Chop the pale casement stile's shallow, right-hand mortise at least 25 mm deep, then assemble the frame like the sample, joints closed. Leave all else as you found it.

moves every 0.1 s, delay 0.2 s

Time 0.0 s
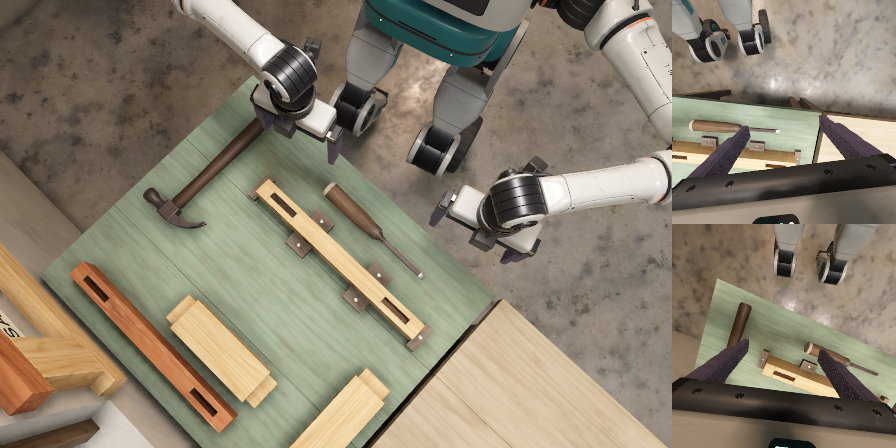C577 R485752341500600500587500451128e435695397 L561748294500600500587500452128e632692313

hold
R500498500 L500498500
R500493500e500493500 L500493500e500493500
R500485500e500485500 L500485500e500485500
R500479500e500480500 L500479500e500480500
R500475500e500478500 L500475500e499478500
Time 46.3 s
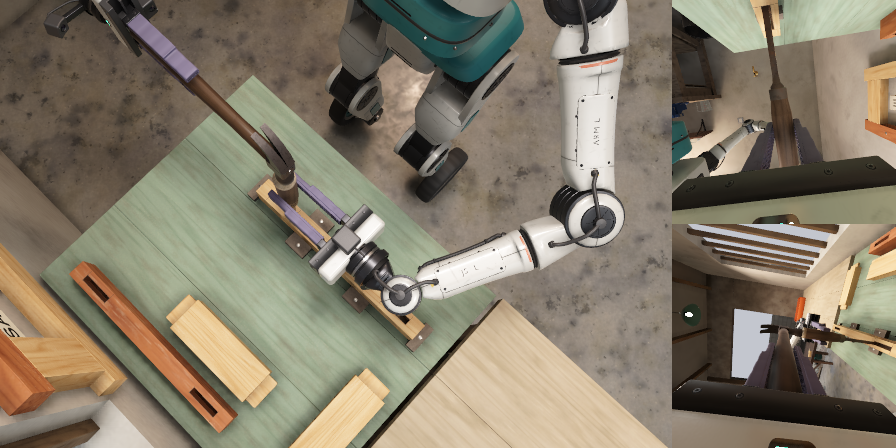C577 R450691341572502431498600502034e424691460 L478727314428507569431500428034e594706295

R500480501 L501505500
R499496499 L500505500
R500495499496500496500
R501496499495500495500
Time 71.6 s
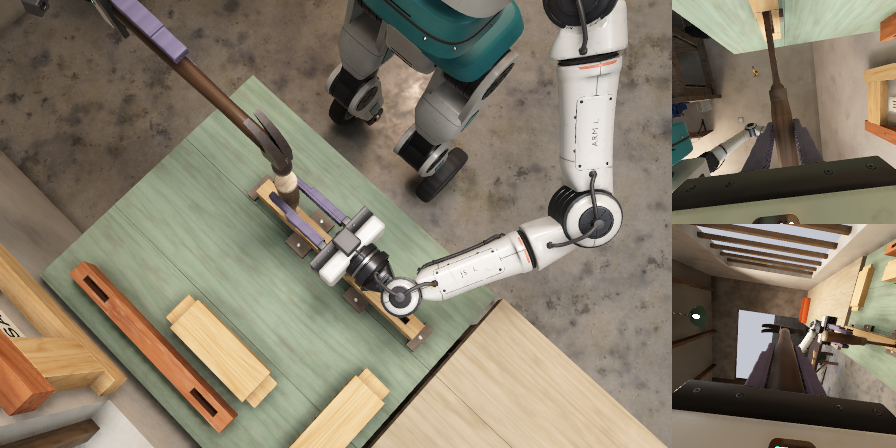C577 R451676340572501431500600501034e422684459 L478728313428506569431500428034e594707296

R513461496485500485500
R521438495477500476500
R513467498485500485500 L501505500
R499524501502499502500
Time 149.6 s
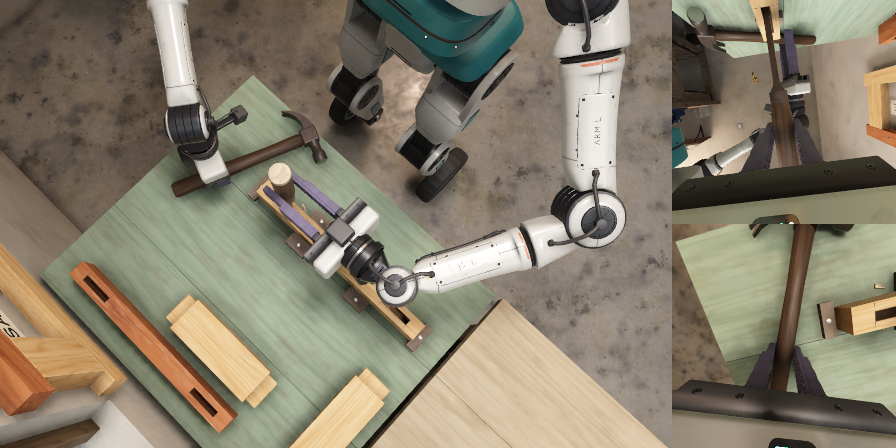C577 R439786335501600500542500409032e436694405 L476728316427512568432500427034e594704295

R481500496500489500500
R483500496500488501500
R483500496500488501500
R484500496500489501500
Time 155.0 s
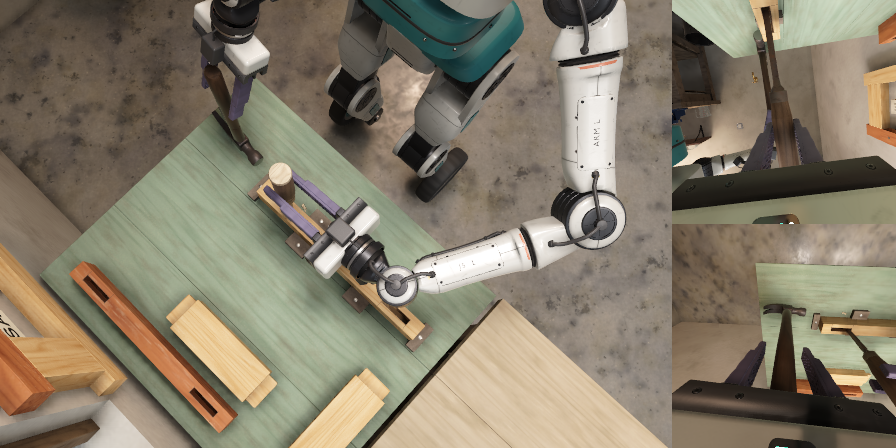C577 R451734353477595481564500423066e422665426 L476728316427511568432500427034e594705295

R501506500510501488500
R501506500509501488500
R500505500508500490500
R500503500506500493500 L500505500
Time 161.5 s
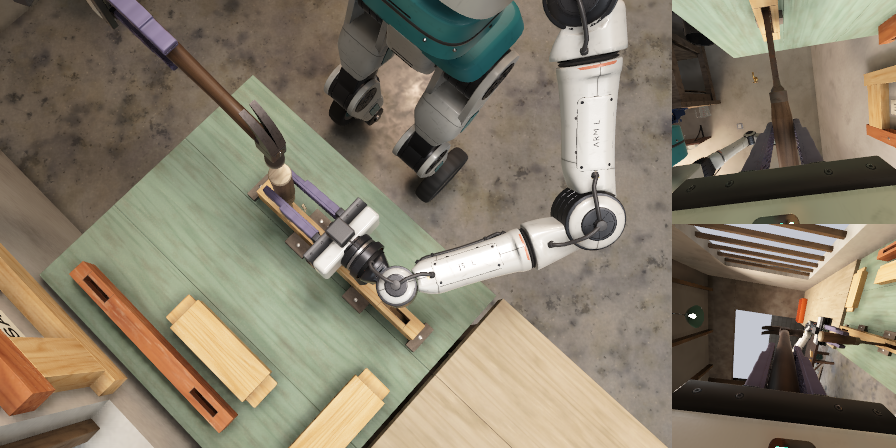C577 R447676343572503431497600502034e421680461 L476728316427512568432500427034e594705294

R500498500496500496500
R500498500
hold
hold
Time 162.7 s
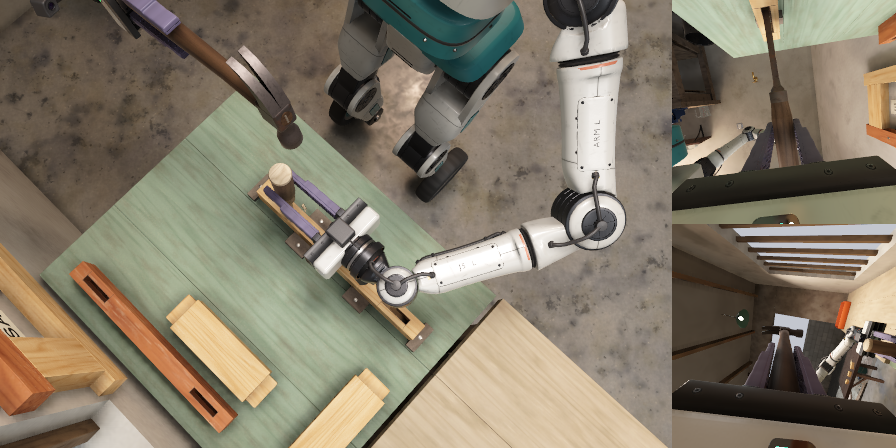C577 R451671342572482432513598488034e422685460 L476728316427512568432500427034e594705294

R495527503504500503500e501504501
R505483499500500497500e500497503
R509458496499500498500e499493502
R511429495491499491500e499496499
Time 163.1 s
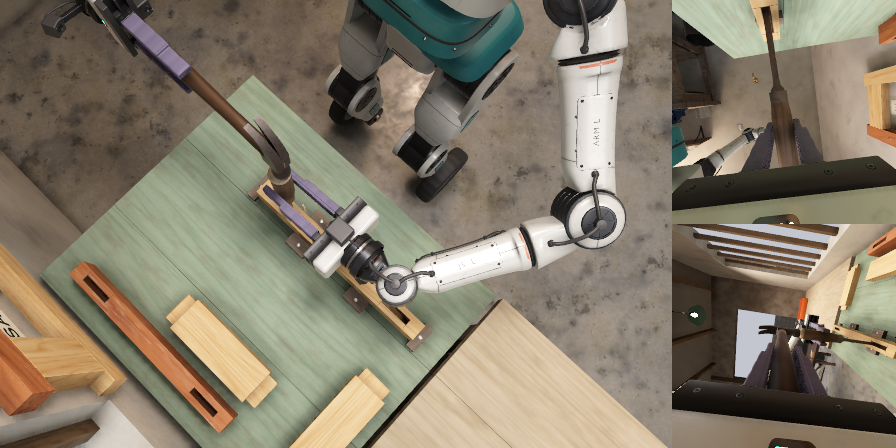C577 R447694344572498431501600499034e422686461 L476728316428512568432499427034e594705294

R512404496481500481500e499503492
R509424497483500483500
R501482500495500495500
R491559502512500512500
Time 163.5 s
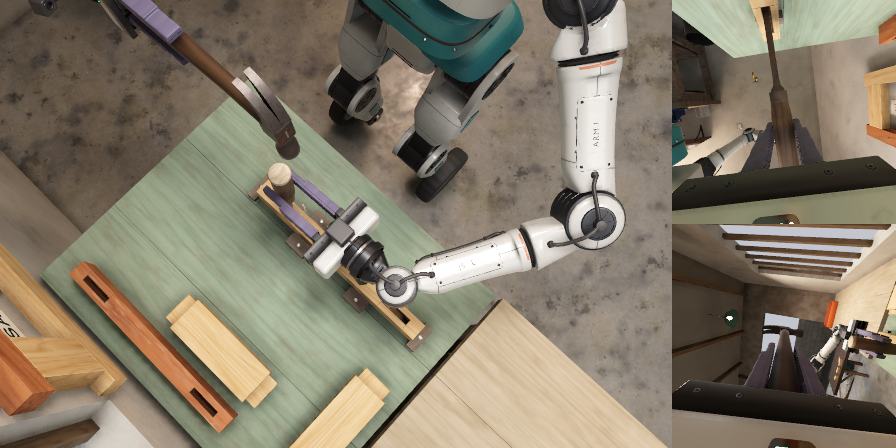C577 R452662342570475433518597482034e422685460 L476728316428512568432500427034e594705294

R481628505526500527500 L500504500
R483615507523500523500
R496527503503500502500 L501505500
R502477499502501499500e498489502
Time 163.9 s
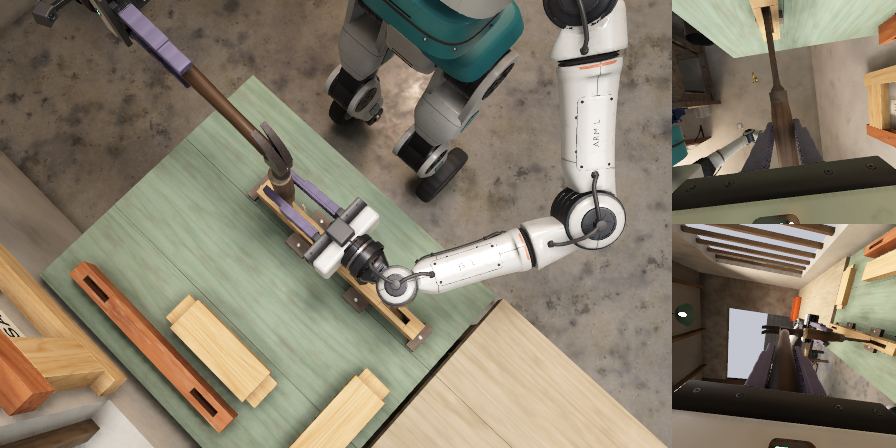C577 R447694343573505431495600503039e422686461 L476728316428512568432499427035e594705294

R501439495500500500500e495475499
R500435497499500500500 L501505499
R501463500
R499490500 L500504500
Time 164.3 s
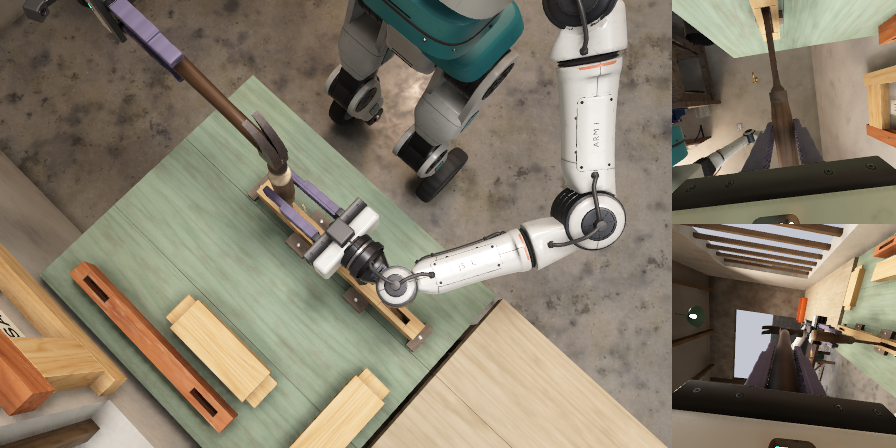C577 R447679342572502431499600501034e422683461 L476728316428511568432500427034e594705294

hold
R500495499496500496500
R501497500495500495500 L501505500
R500497500
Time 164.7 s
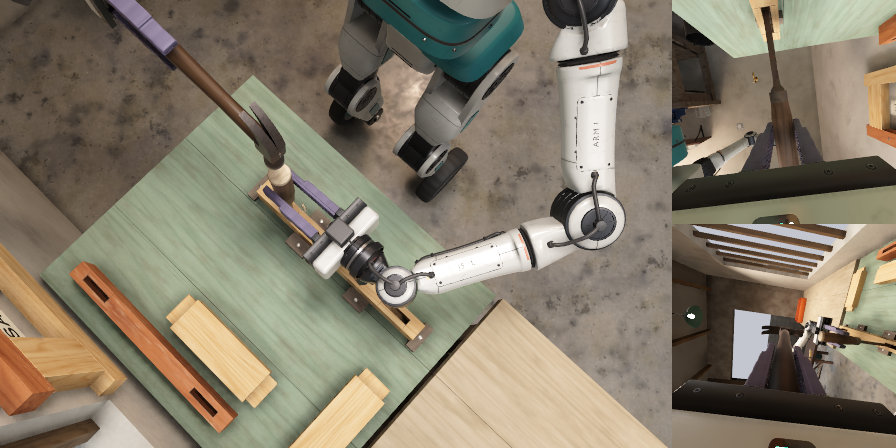C577 R447675343572504431497600503034e421678461 L476728316428512568432500427034e594705294

L500504500
R506479499490499489500
R517447498477499476500
R516452499478500477500 L501504500
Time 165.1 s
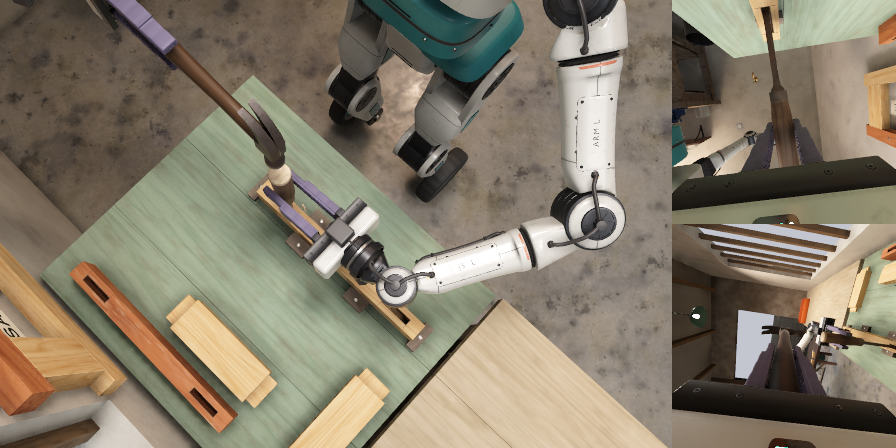C577 R448672342572495431504600497034e421681461 L476728316428512568432500427034e594705294

R505494501493500492500
R493560502511500511500
R483627504526500527500e498488505
R483615506523500523500e498491501
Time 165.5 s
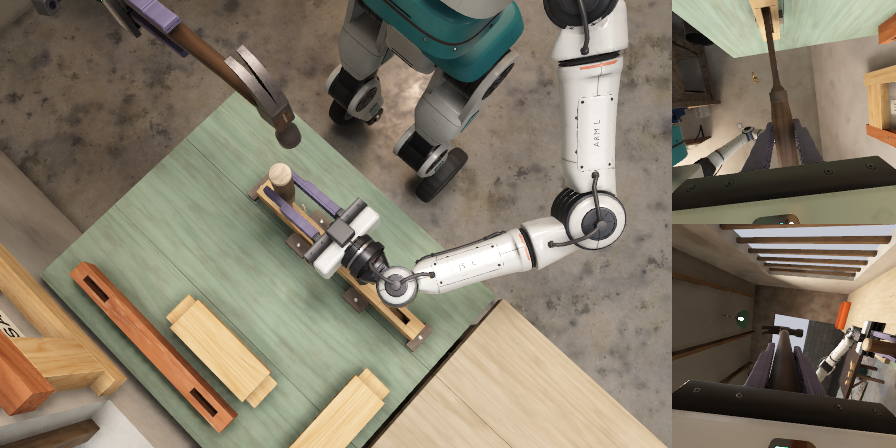C577 R452665342570475433518597483034e422688460 L476728316427512568432500427034e594705295

R495526503504500503500e500500500
R505482499500501497500e500497503 L500499499
R508457497496500495500e500494505 L500500499
R511427497488500489500e499496500 L500502500
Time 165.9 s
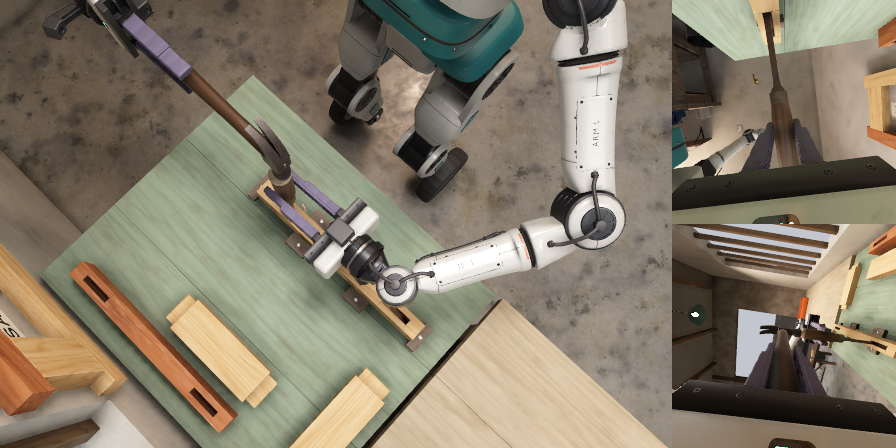C577 R447695344572498431502600499034e422687461 L476730316428513568432500427034e594705295

R512404497482500482500e500504495
R509425499484499484500 L500503501
R501482501494499494500 L500504500
R491559501511500511500
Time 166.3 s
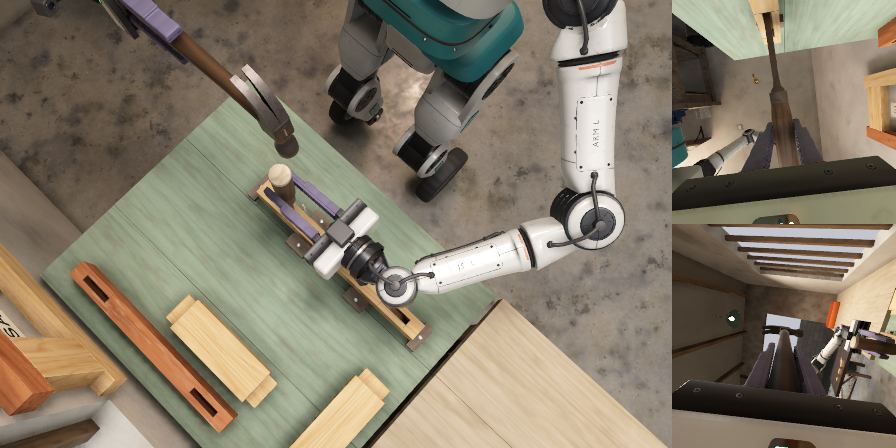C577 R452662342569473433519596481034e422686461 L476730316428513568432500427034e594705295

R482629504526501527500
R483616506523501523500 L500504501
R496527503503500503500
R502476498501500498500e498487503
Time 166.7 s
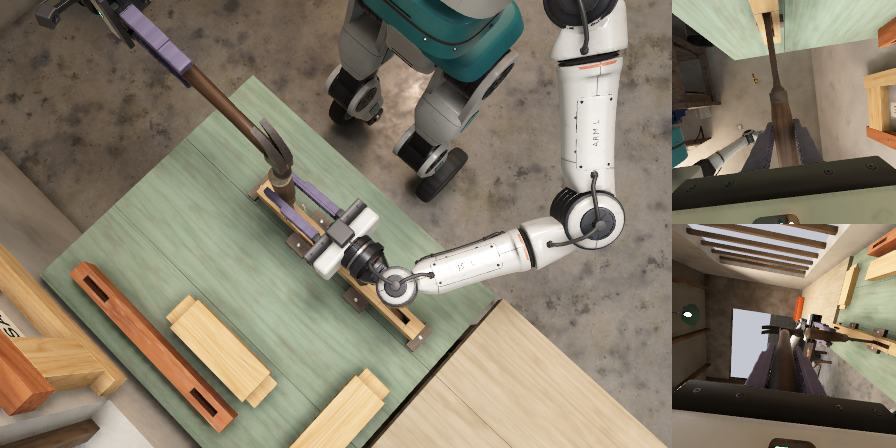C577 R448693344572506431495600503036e422685461 L476730316428513568432500427035e594705295

R501437495501500499500e494472499
R500431497499500499500e496477500
R501462500498500500500e499490501
Re500498501
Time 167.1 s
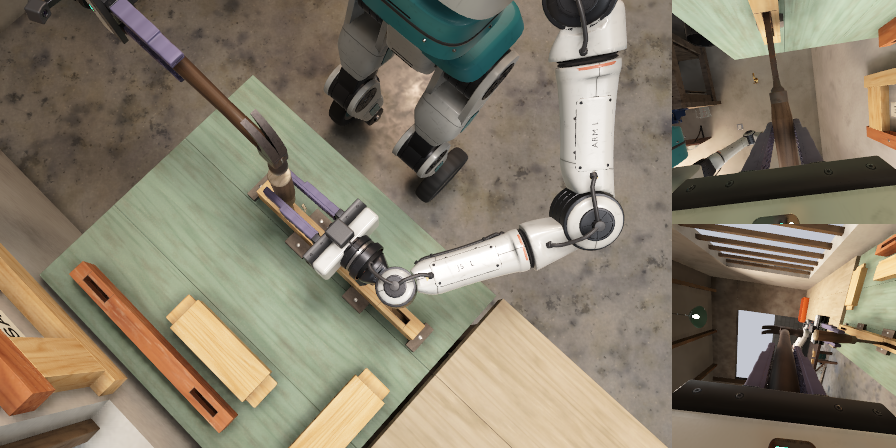C577 R447679343572500431500600501034e422682461 L476730315428512568432500427034e594706295

hold
R500495499496500496500
R500496500496500496500
hold
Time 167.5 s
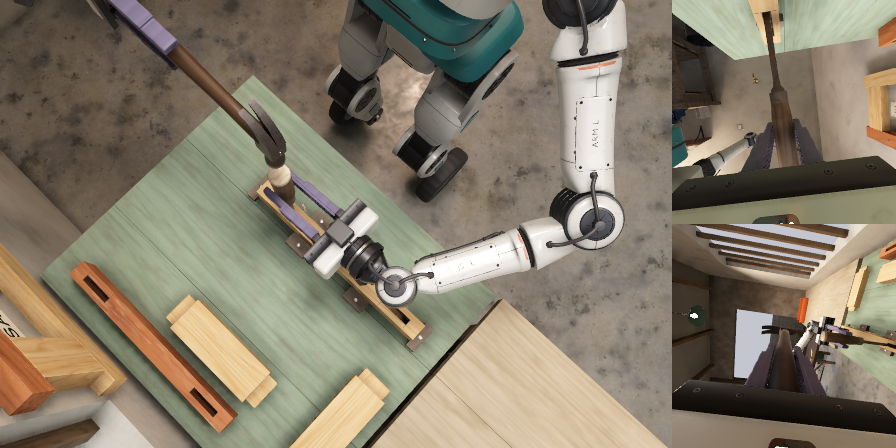C577 R447675343572503431498600502034e421679461 L476730316428512568432500427034e594706295

R500497500
R500496499497500497500
R502492499495500494500
R511467499484500483500
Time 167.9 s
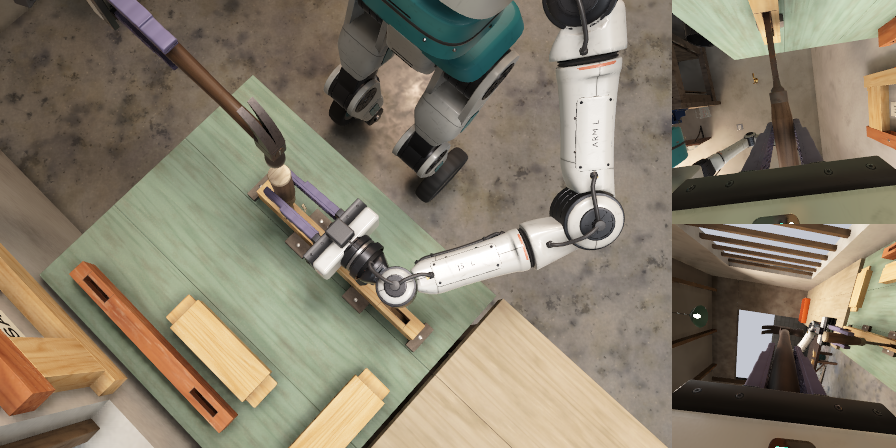C577 R447675343572501431499600501034e421679461 L476730316428512568432500427034e594706295

R517448499475499474500
R509474501
R498525501502500501500
R488595502520501520500
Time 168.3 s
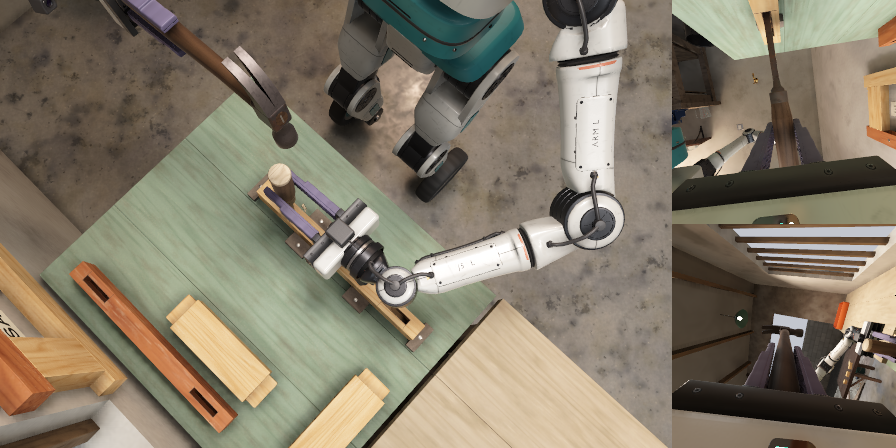C577 R452661343569468435523595478034e422687460 L476730316427512568432500427034e594706295

R482635505527501528500 L500505501
R489578505515500514500 L500505500
R501500501500500498500e499495501
R507465497496500495500e498489503
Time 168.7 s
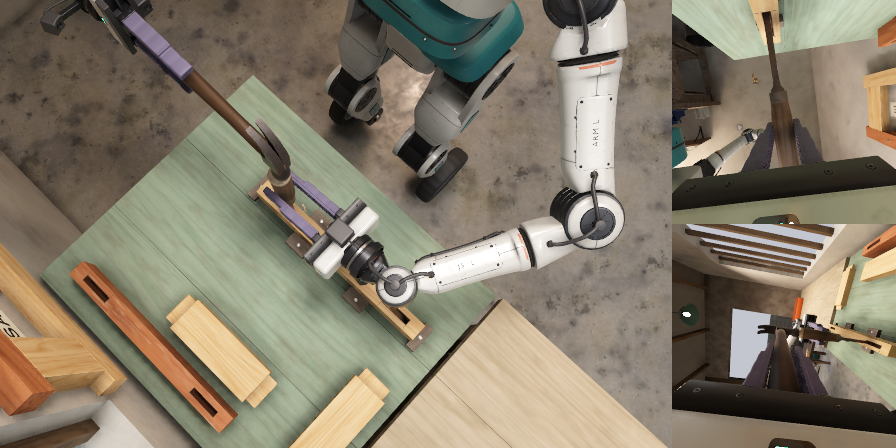C577 R447698344572501431499600500041e423689461 L476730316427512568432500427034e594706295

R509447496493500492500e499493502
R511414496484500484500e499499496
R510406498480500480500e500505493
R505451500489499488500e500505495 L501504500
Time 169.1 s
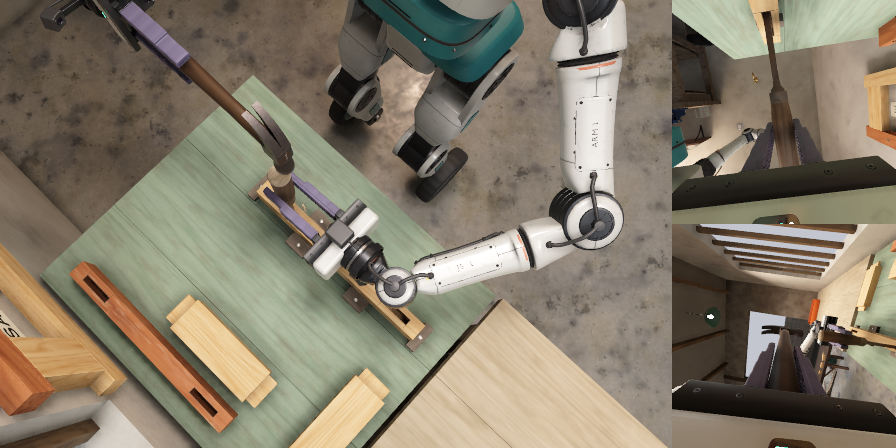C577 R450681343571486431510599491034e422686462 L476730315428512568432500427034e594706295

R497519501503499502500e500501500
R486597501519500520500e500497504
R481636505527501529500e500497502
R490579505515500514500e501501502
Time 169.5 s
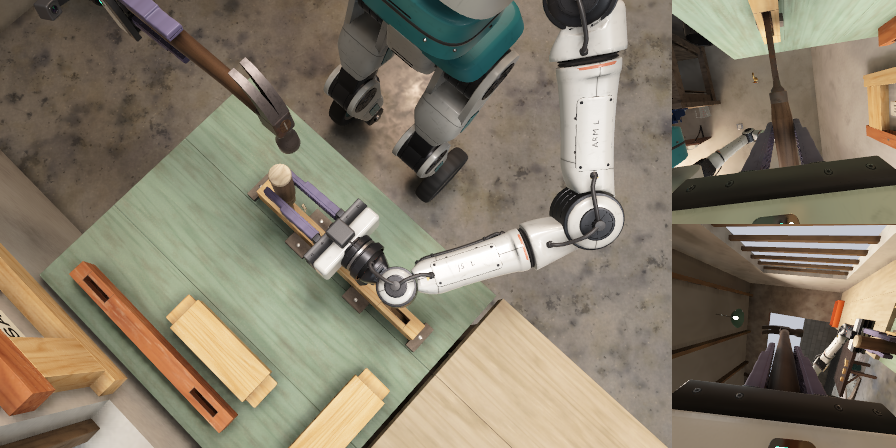C577 R451673343571481433514598487034e422686461 L476730316427512568432500427034e594706295

R501498500500500498500e501501503
R502452496500501498500e497485502 L500505500
R500430496500500500500e495475500
R500442498e497483499
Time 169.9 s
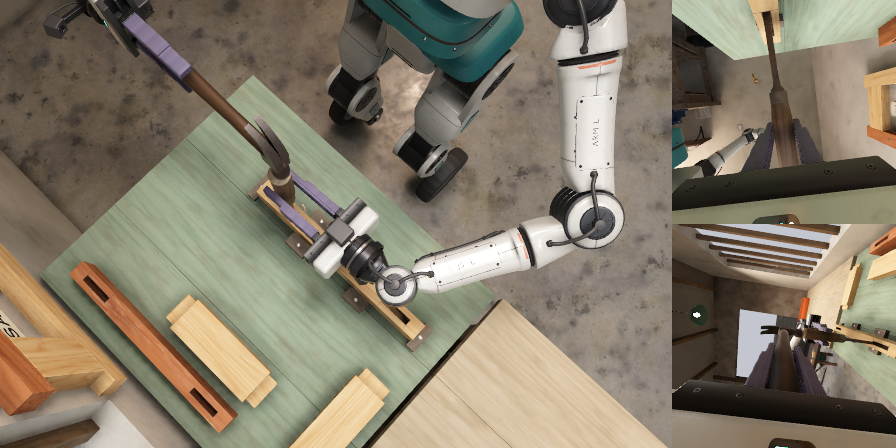C577 R447694344572498431502600499034e422687461 L476730316428512568432500427034e594706295

R500479499499500498500e499495499 L501504500
R498495499e500501499
Re500503499
R501496500e500504498
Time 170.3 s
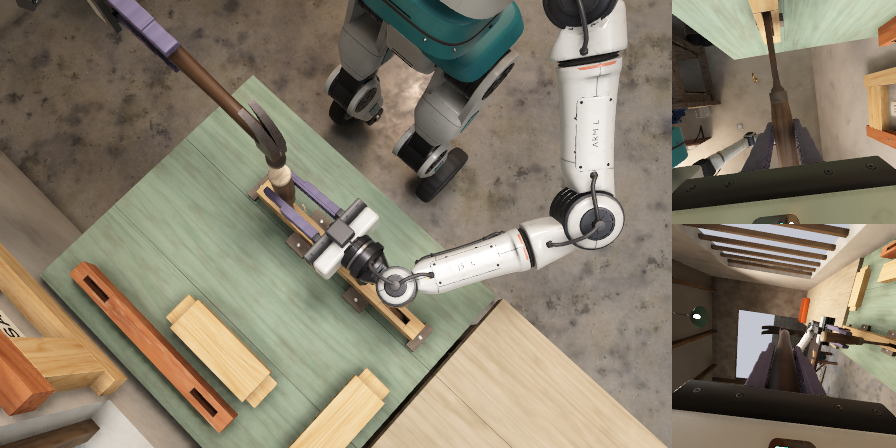C577 R447676343572501431500600501034e421679461 L476730316427512568432500427034e594706295

Re501506500
hold
R506480499490500490500
R517447497477499477500
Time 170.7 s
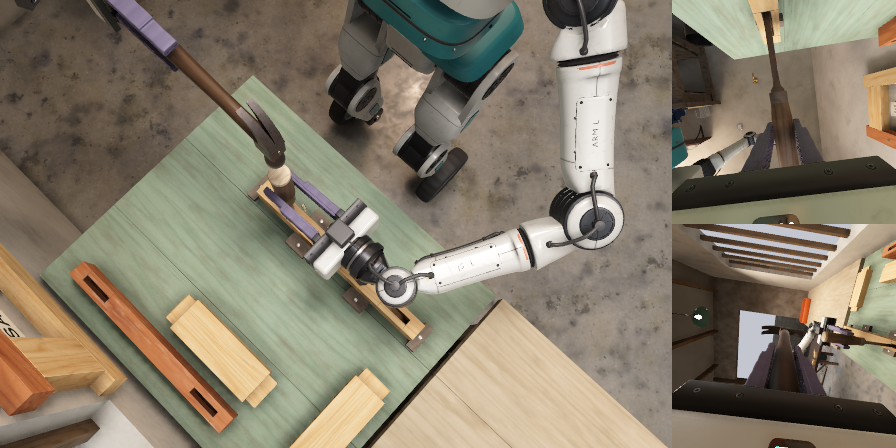C577 R447676343572500431500600501034e421680461 L476730316427512568432500427034e594706295

R516452499477499477500 L501505500
R504494501492500492500
R492560501512500512500
R483628504527500527500
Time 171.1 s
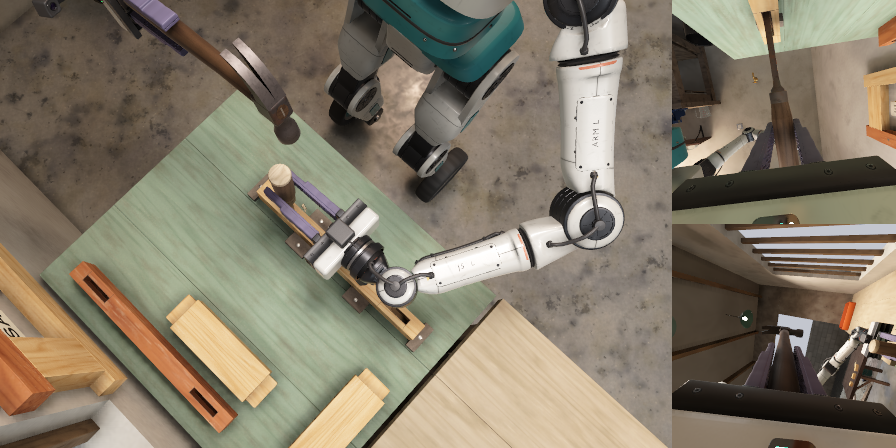C577 R452664342569470434522595479034e423688460 L476730315427511568432500427034e594706295

R484616505523500523500
R496527503503500503500
R505483499500501497500
R508457496496500495500e497486503
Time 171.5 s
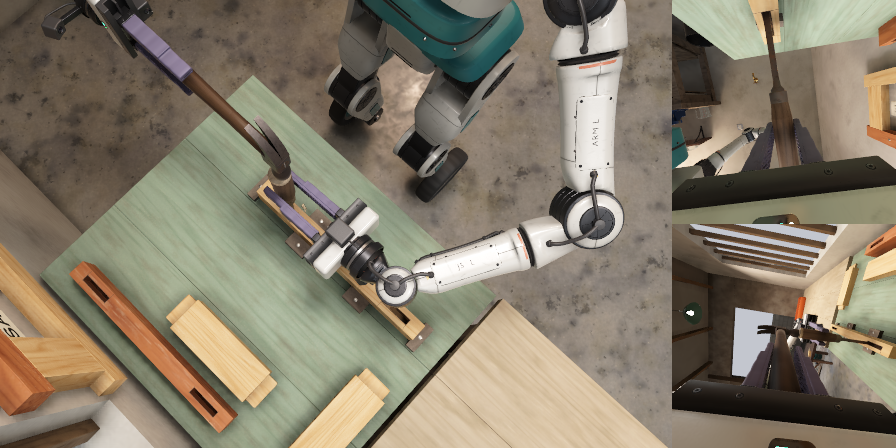C577 R447697344573500431500600499039e423688460 L476730316427512568432499427034e594706295

R510429496489499489500e497488500 L501504500
R511404497481500481500e499500495
R508424498483500483500e500505494
R501481500495499495500e501504499
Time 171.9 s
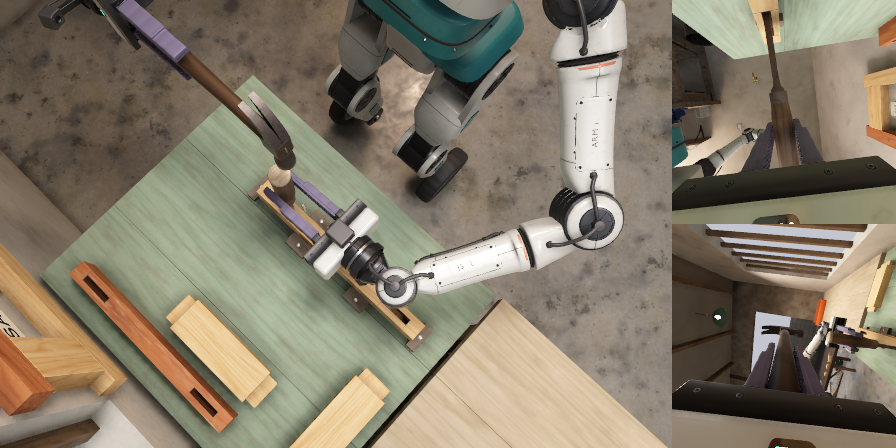C577 R450675342571481432514598487034e422686461 L476730316427512568432500427034e594706295

R492559501512500512500e501498506
R483629504526501527500e500495506 L500505500
R484616506523501523500e500499502
R496527503503500503500e501505500
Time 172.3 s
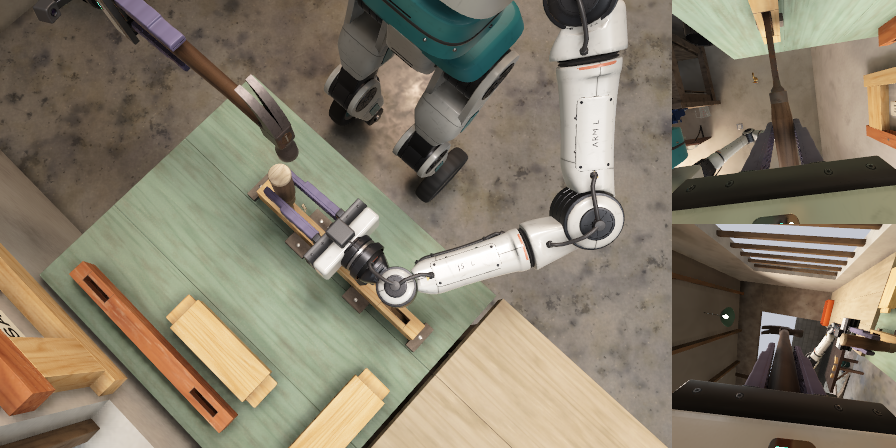C577 R450681343572491431507600493034e422686461 L476730316427512568432500427034e594706295

R502476498501500499500e499491503
R501436495501500500500e495476500
R501430497500500500500e495476499
R501462500e498488500
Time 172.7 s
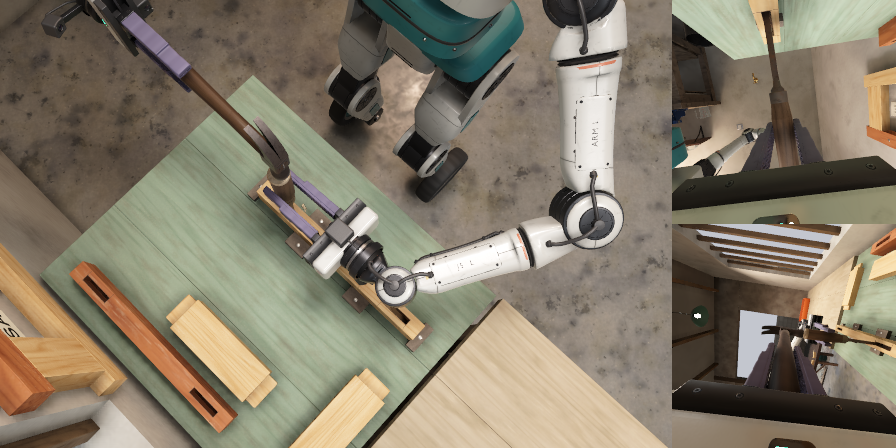C577 R447690343572498431502600499034e422687461 L476730316428512568432500427034e594706295

Re500499500
hold
hold
R510463498483499482500
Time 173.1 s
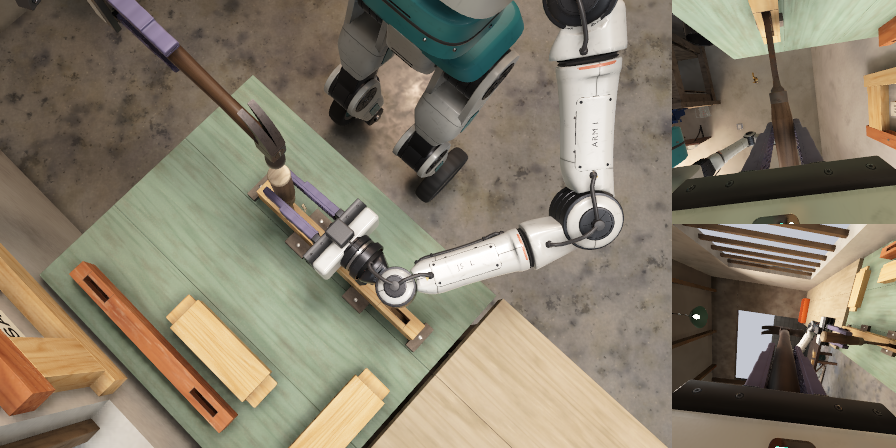C577 R447676343572501431499600501034e421679461 L476730316428512568432500427034e594706295

R516439497472499472500
R509468499482500482500
R498525501502500501500
R488596502520500520500
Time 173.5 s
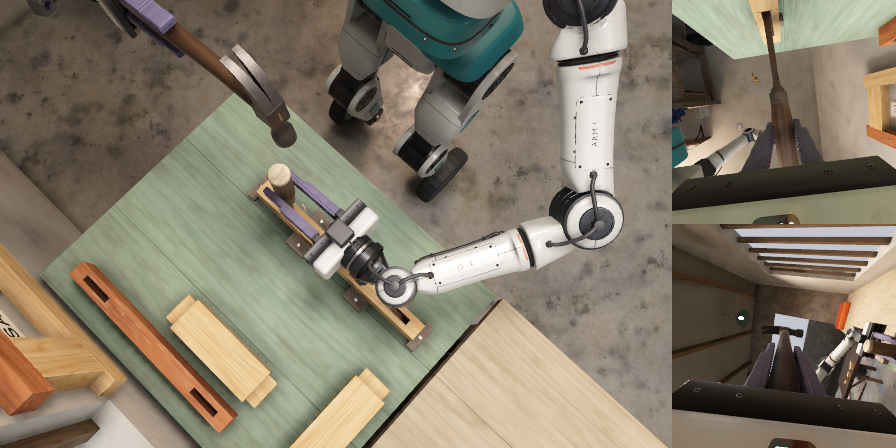C577 R452661342569467435523594477034e422687459 L476730316427511568432500427034e594706295

R482636505528500529500
R489578505515500515500
R501500501500501498500
R507465497496501494500
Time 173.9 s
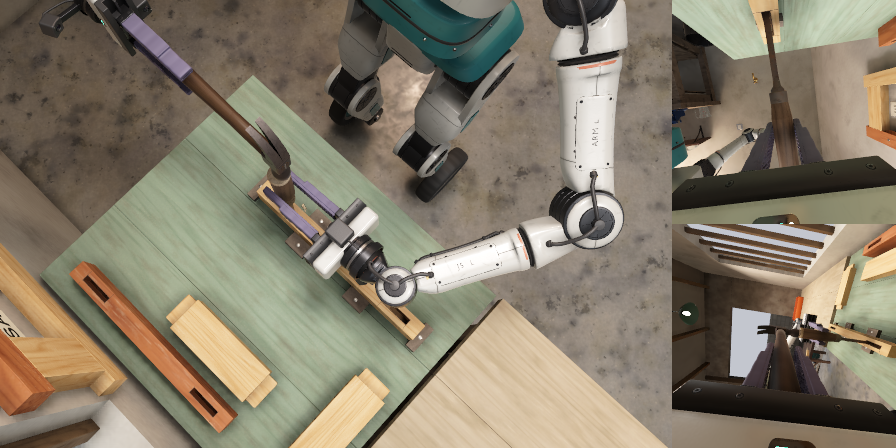C577 R447697343573502431497600500040e422687460 L476730316427512568432500427034e594706295

R508447496493500492500e497488501
R510414497484499485500e497491497
R510406498480500480500e500504495
R505450500489500488500e500504495
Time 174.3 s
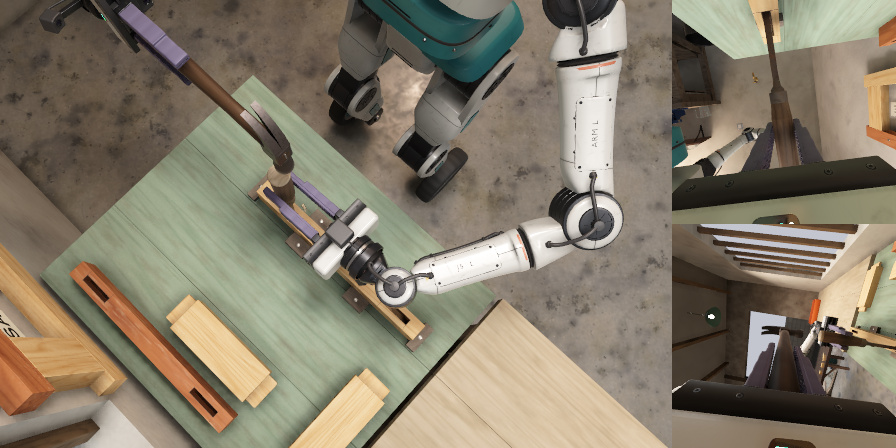C577 R449681342571486431510599490034e422687461 L476730316428512568432500427034e594706295

R497518501503499502500e500500500
R488597501519500520500e500496505
R482636504527501529500e500497502
R489578505515500514500e501502501
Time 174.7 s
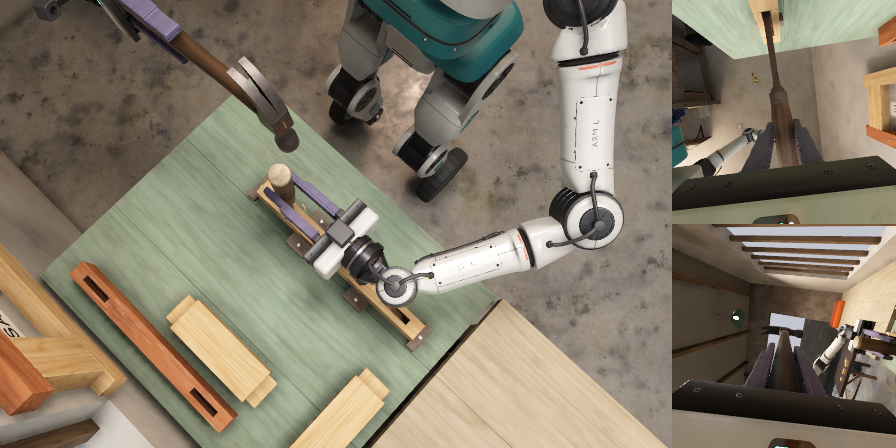C577 R451672342571480433514598486034e422686460 L476730316427512568432500427034e594706295

R500498501500500498500e501501503
R502452496500501498500e497485503
R500429495500500500500e495475500
R500442498e497483499 L502506500
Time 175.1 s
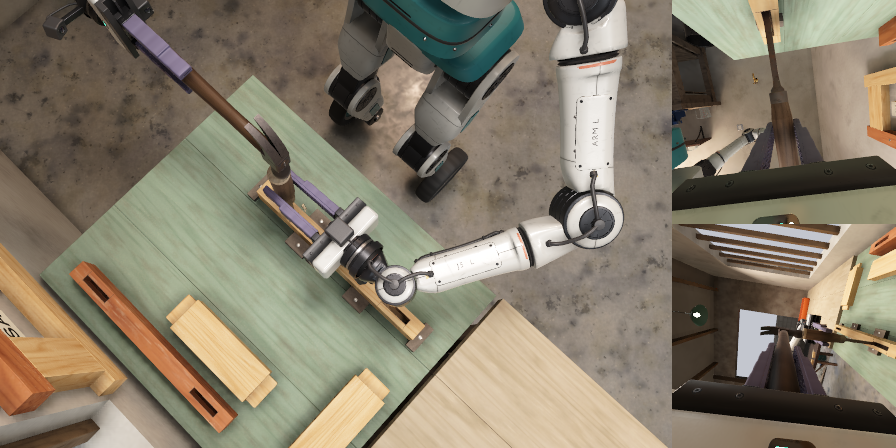C577 R447694344572498431502600499034e422687461 L476730316428512568432500427034e594706295

R500479500e499494499 L501505500
R499495500498500497500e500500500
Re500503499
Re501506500
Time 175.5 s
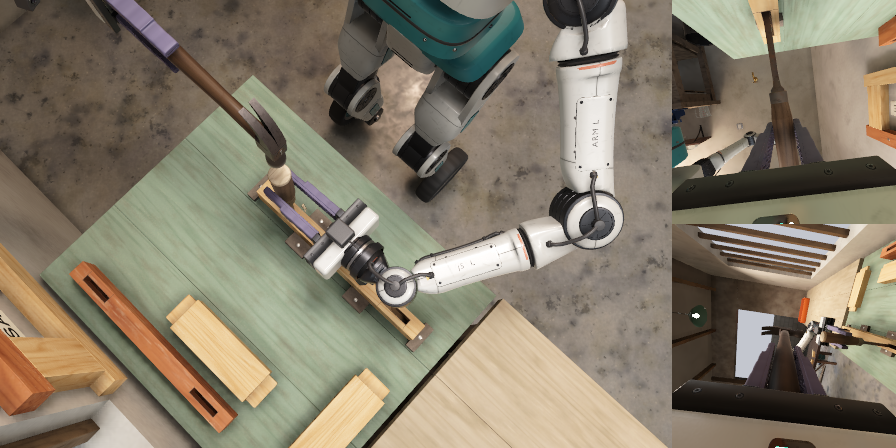C577 R447676343572501431499600501034e421679461 L476730316427511568432500427034e594706295

hold
hold
hold
hold
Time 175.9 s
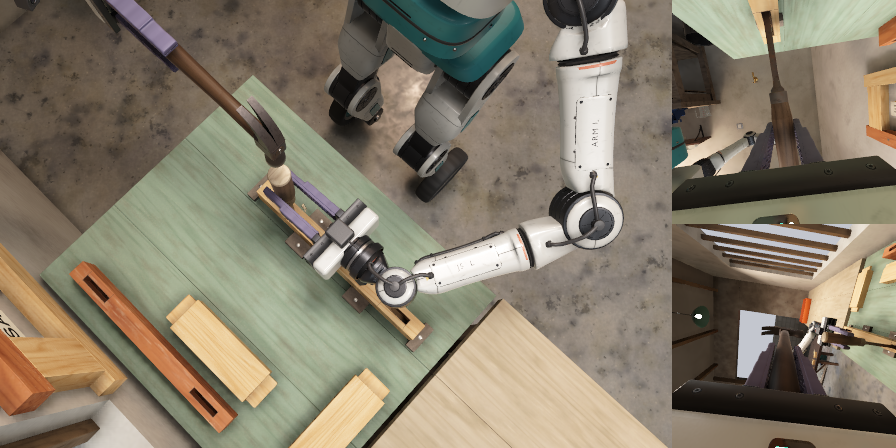C577 R447676343572500431500600500034e421680461 L476730316427511568432500427034e594706295

R500497499
R500496499
hold
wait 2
R510465498484500484500
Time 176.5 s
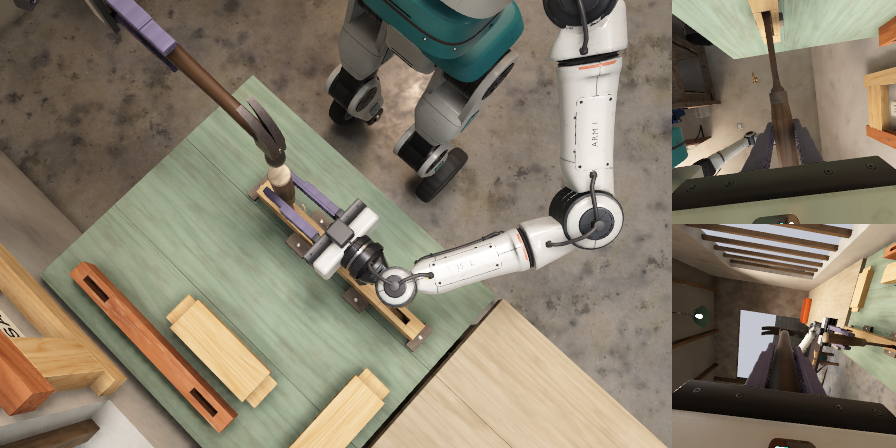C577 R447675343572500431500600500034e421680461 L476730316427511568432500427034e594706295

R516440497473500472500
R509468500
R498525501502500501500
R488595502520500521500
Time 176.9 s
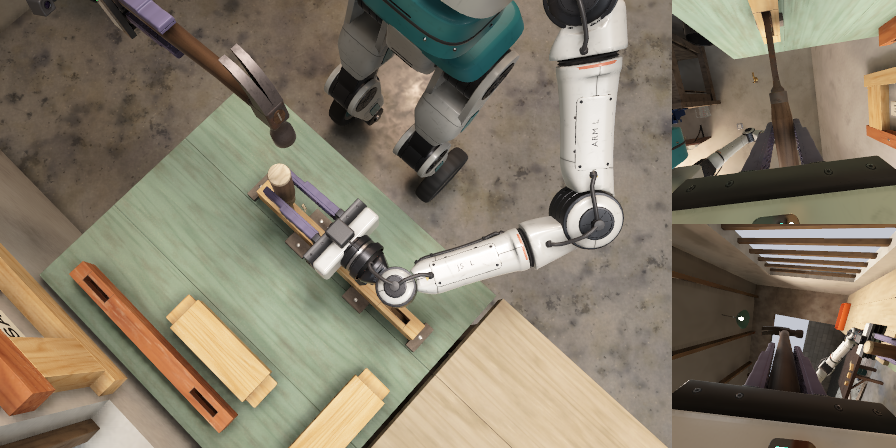C577 R452662342568467435524594477034e422688459 L476730316427511568432500427034e594706295

R483636505528500529500
R490578505515500514500
R501500501500500498500
R507465497497500495500
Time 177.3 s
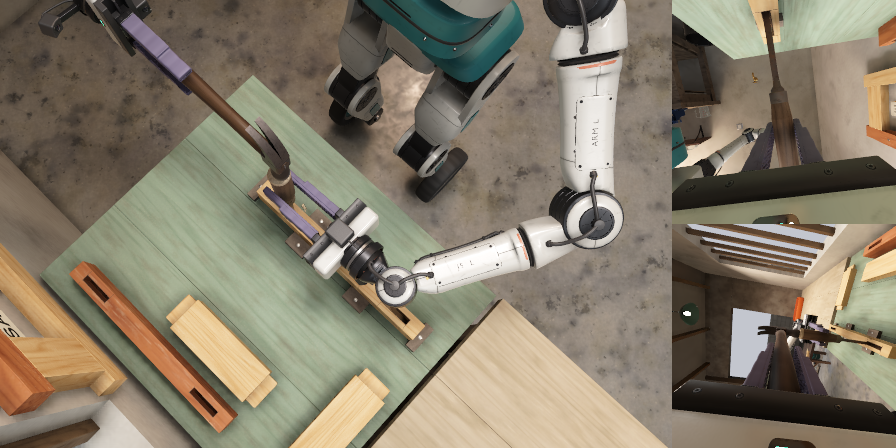C577 R446697343572501431498600500039e422686460 L476730316427512568432500427034e594706295

R509445496493500492500
R510414496484500484500e498493499 L501506500
R510406498480500480500e498498493
R504450499489500489500e500503496 L501505500
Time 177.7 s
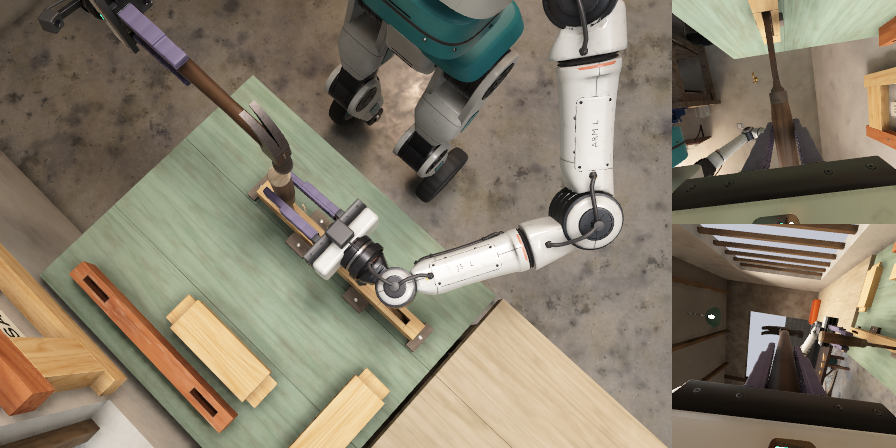C577 R450675342571480432514598486034e422687460 L476730316427511568432500427034e594706295

R497518501503499503500e500500500
R488598502519500519500e500496505
R483637505527500528500e500497503 L501506500
R490579505515500514500e501502502
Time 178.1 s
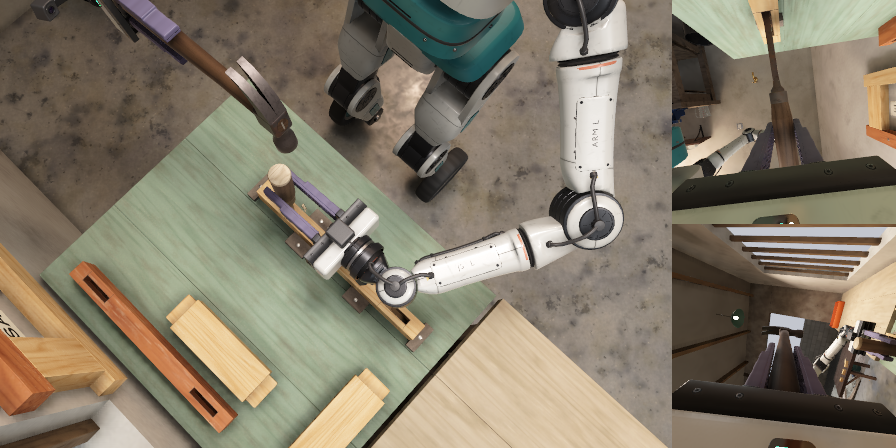C577 R450672342571480433514598486034e422686460 L476730316427511568432500427034e594706295

R500498500501501499500e500500501 L501506500
R502452495500501499500e497483503
R500427495500500500500e495475500
R500441498e497483499
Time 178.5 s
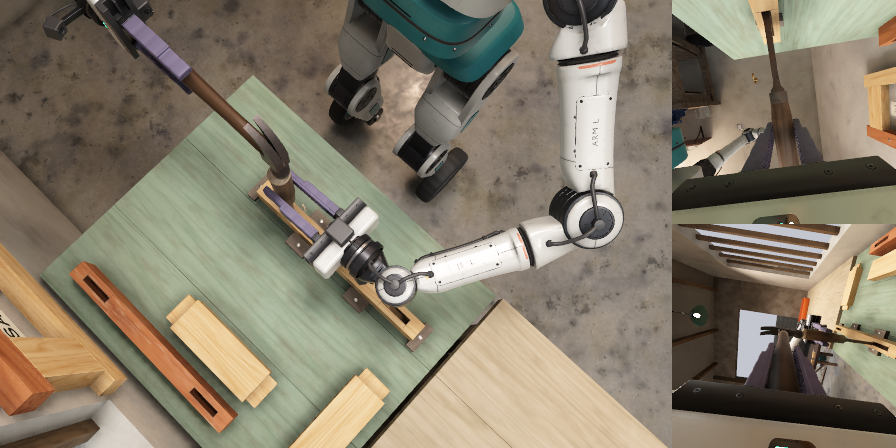C577 R447693343572498431502600499034e422687460 L476730316427512568432500427034e594706295

R500479500e499494499 L501505500
R498496499498500497500e500501499
Re500504498
Re500504498
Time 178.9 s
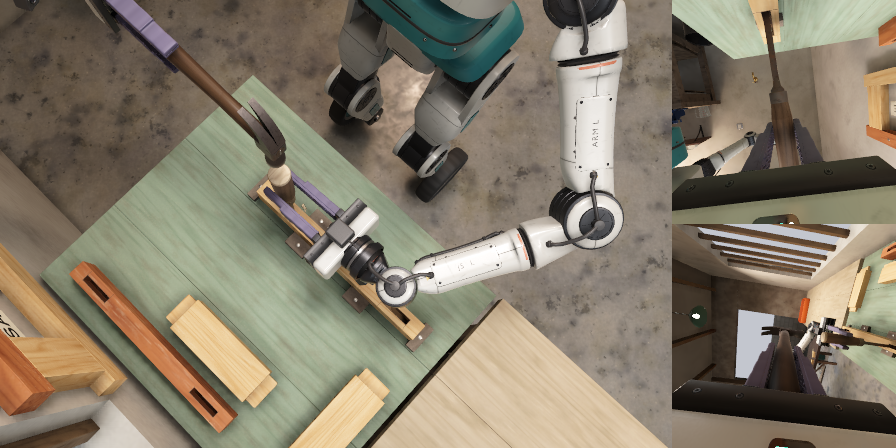C577 R447676342572501431499600501034e421679460 L476730316427511568432500427034e594706295

R501497500e500503499
Re501505501
hold
hold
